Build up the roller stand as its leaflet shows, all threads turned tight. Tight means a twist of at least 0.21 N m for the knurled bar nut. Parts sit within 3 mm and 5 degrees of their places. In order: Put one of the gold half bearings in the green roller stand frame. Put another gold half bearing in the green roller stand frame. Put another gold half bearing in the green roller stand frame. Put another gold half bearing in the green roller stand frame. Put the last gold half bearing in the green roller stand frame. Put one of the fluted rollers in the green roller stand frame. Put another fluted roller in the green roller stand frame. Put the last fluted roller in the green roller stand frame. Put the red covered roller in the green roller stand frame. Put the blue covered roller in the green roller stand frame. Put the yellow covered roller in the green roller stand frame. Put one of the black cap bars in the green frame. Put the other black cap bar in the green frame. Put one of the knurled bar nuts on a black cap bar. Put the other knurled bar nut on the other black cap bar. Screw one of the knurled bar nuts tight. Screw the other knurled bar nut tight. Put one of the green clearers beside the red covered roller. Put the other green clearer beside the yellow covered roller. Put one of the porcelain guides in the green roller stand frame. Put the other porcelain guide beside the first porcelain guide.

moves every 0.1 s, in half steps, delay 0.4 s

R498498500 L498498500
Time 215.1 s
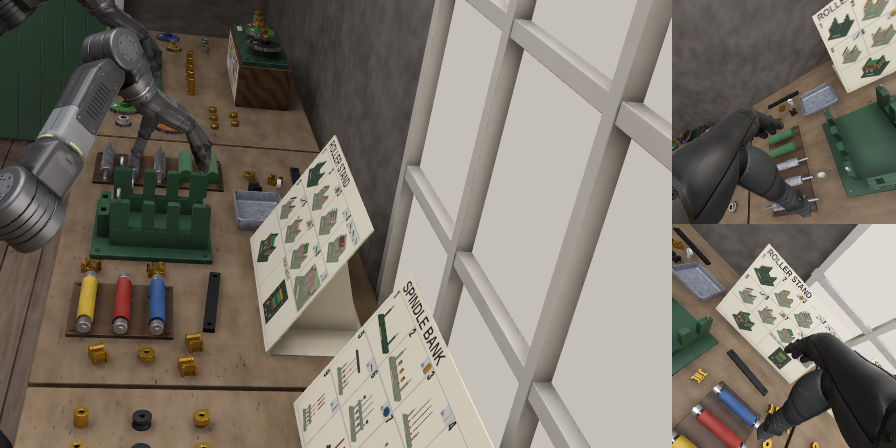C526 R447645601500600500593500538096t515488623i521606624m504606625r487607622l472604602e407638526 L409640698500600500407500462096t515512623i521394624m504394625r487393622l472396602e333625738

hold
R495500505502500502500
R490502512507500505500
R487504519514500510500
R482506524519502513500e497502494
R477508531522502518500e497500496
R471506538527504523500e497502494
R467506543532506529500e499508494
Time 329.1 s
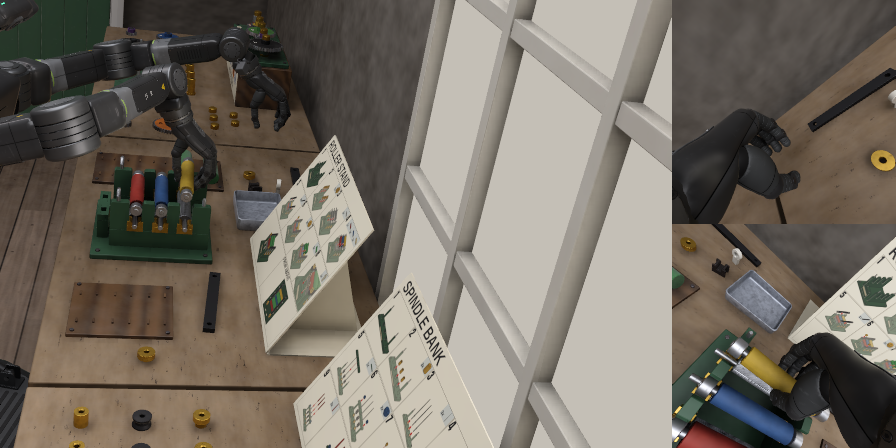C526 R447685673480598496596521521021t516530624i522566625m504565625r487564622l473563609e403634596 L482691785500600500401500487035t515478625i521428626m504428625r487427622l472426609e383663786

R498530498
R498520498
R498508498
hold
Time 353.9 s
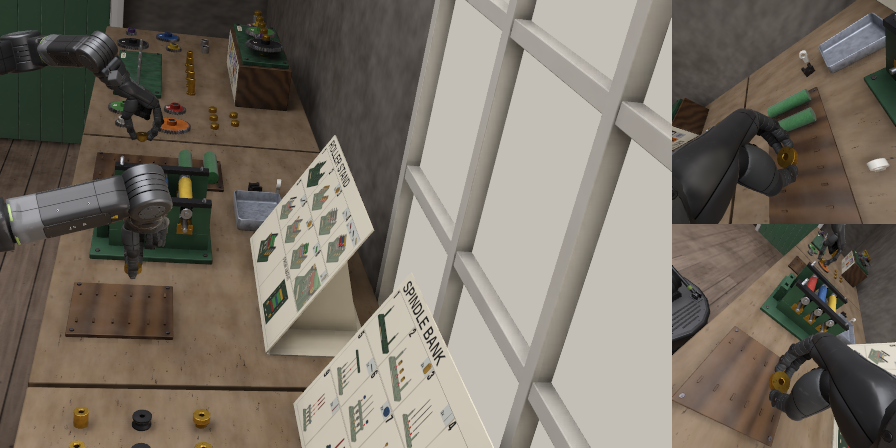C526 R437691587501600500482500598022t516528624i523565625m507565625r490543556l478542551e375659542 L410691737501600500409501458021t516470624i524434625m506434625r490457556l478458551e331664777

Rt501518494
hold
Ri498491497
Rt502519494i498490497
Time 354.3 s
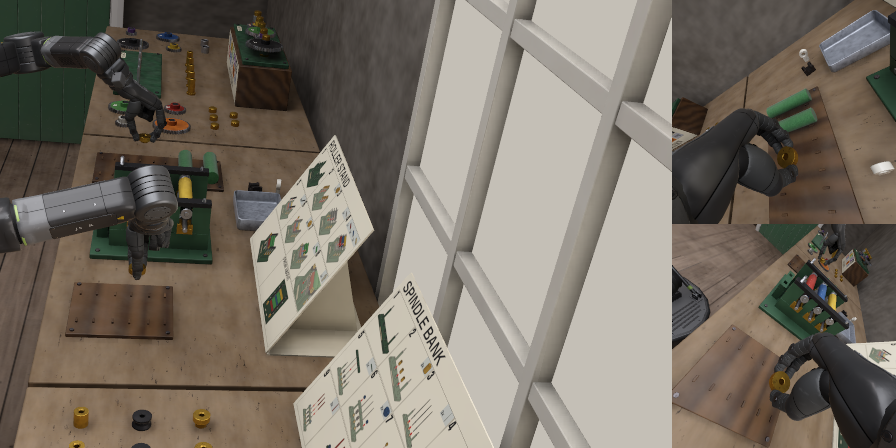C526 R438691588500600500483500599022t515528624i524565625m506565625r490543556l478542551e375659542 L412691738500600500409500458021t516470624i524434625m506434625r490457556l478458551e331664777

Lt502478493i498512497m500510496
Rt502520494m500490496
R492492514 L496492489500498500500
R486484535 L497486472500496500500t502479492
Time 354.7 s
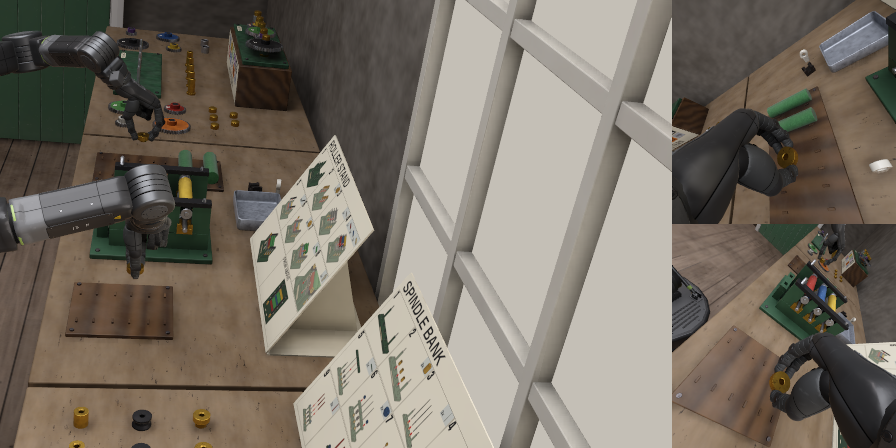C526 R438691587501600500483500599022t515528624i524565625m506565625r490543556l478542551e374659542 L412691738500600500409500458021t516470624i524434625m506434625r490457556l478458551e330664777

R477474561 L497476450500494500500t502480493i498511496m500509496
R471468583 L497470433500490500500t501481494i498511497
R465464594e512484518 L497464421500488500500t502480493
R464464599e517480523 L496462413500488500500t502478492i498512496m500510496e564464449
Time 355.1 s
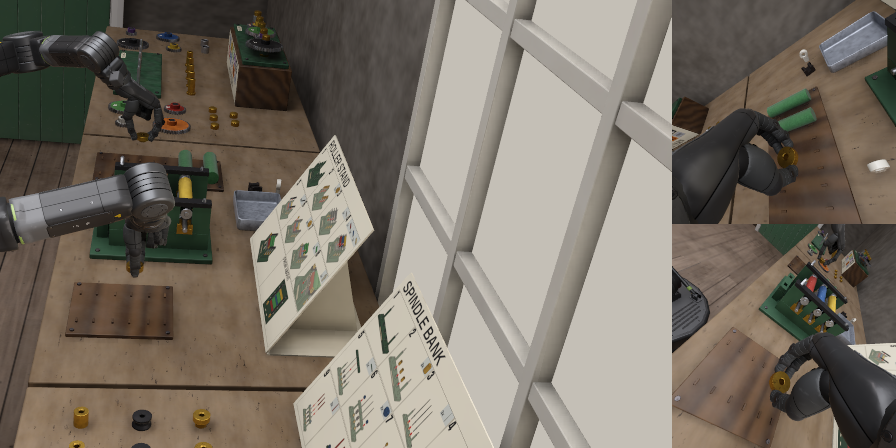C526 R437690589501600500483500599022t515528624i524565625m506565625r490543556l478542551e374659542 L411690736500600500410500457021t516470624i524434625m506434625r490457556l478458551e331664777

R462464601e520480529 L495462409500488500500e555440447
R462468601e523484534 L495466409500488500500e548426442
R463466603e524480540 L495464409500488500500e539414436
R462470601500502502500e525480546 L493470412500488500500t502477491e534412432
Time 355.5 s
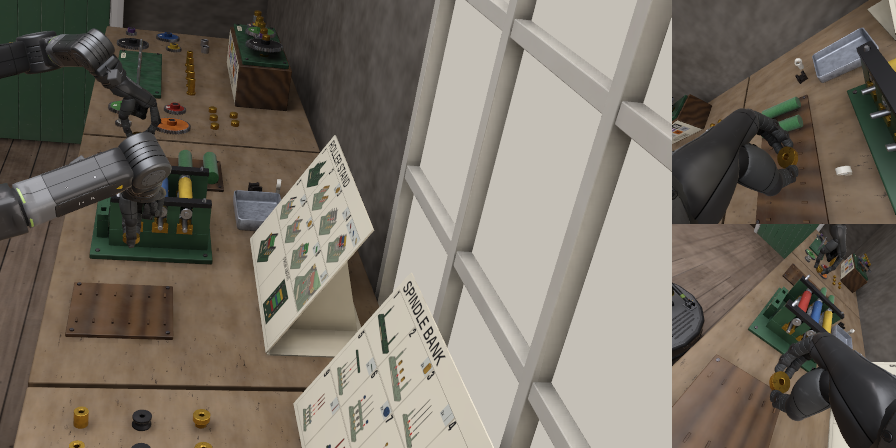C526 R431684607501600500483501599022t515528624i524565625m506565625r490543556l478542551e376657544 L411684722500600500413500451021t516470624i524434625m506434624r490457556l478458551e341661771

R462474601e526480550 L494474414498488500500t502476491i498513496m499511496e527416426
R464480599e524482550 L496482417498488500500e522428425
R472496577 L496496438500490500500e513446441
R481512550 L497512462500494498500e507466460
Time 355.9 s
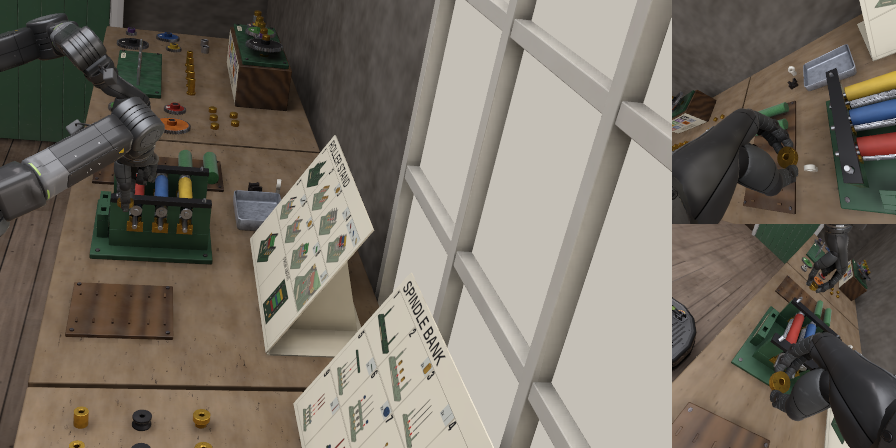C526 R424678628500600499483501599022t515528624i524565625m506565625r490543556l478542551e380653550 L411678702500600501418500443021t516470624i524434625m507434624r490457556l478458551e351646758

R490516524 L497514484e501484484
Le501496494
hold
hold
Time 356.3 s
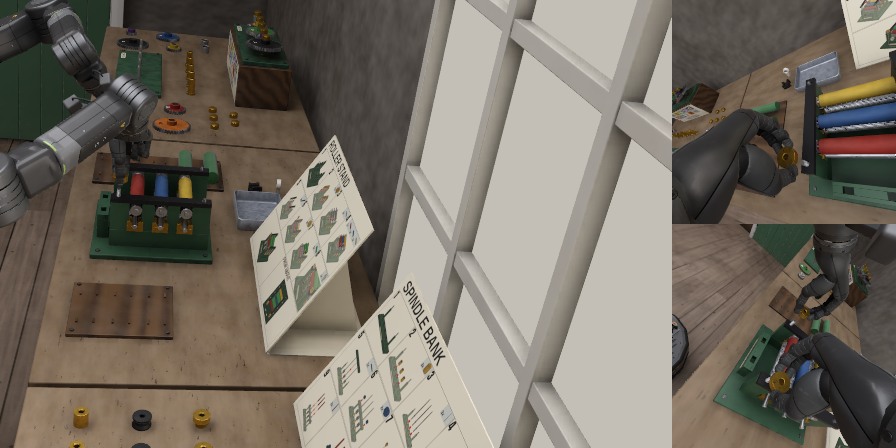C526 R418676646500600499484501599022t515528624i524565625m506565625r490543556l478542551e385649560 L410676687500600500422500437021t516470624i524434625m506434624r490457556l478458551e356631744

R496496501
hold
R498498500 L498500500498500500500t501477492
R498502500498500500500 L498504500494500499500
R498506500496500503500 L498506502492500500500
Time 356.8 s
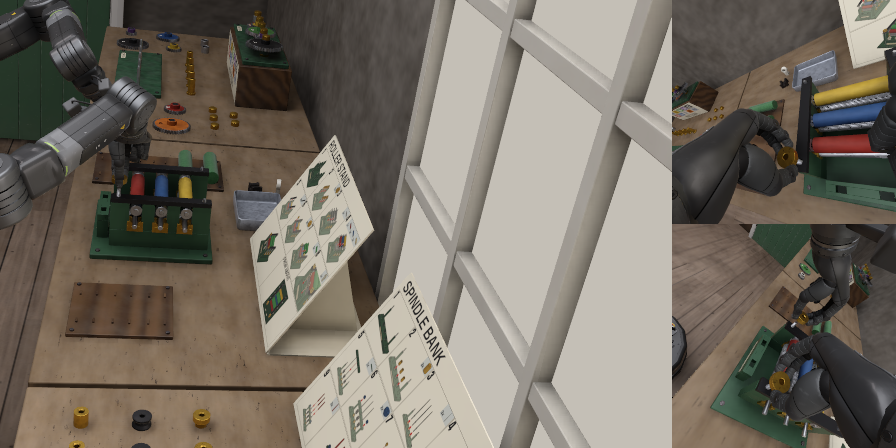C526 R417678648500600500484500599022t515528624i524565625m506565625r490543556l478542551e385650561 L410678686501600500423501436021t516470624i524434625m506434624r490457556l478458551e356628742

R498508502 L498508502494500499500
R498508502498500500500 L498506502496498499500
R498508500 L496508501t502478492i498512496m500510496
R498508500t503520494 L496508501
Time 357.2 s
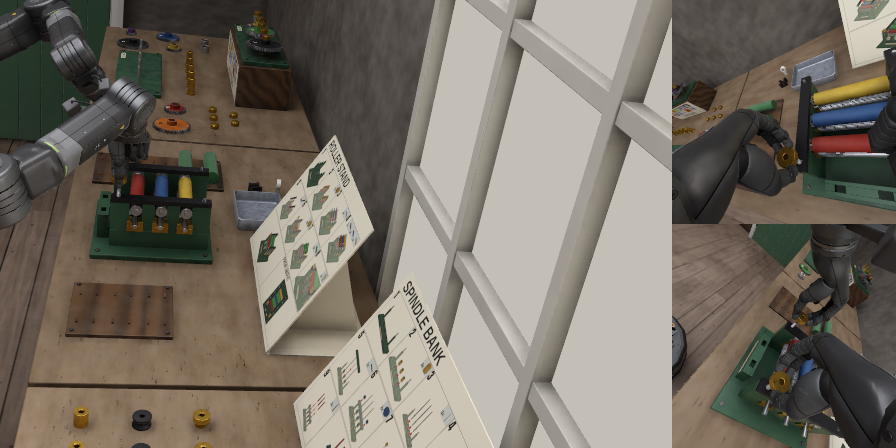C526 R417678648500600499484501599022t515528624i524565625m506565625r490543556l478542551e385650561 L410678686501600498423499437021t515470624i524434625m506434624r490457556l478458551e356629742

R498508500 L498510500
R498508500 L498510500
R498508500 L498508500
R498506500 L498506500
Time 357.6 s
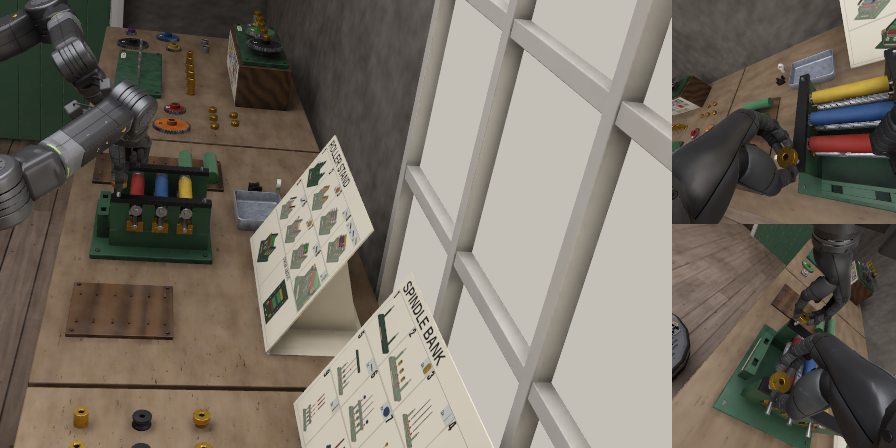C526 R417680648499600498484502599022t515528624i524565625m506565625r490543556l478542551e386651562 L410680686501600495423498436021t515470624i524434625m506434624r490457556l478458551e355631744

hold
R496498501
Lt502476491i498513496m500511496
hold
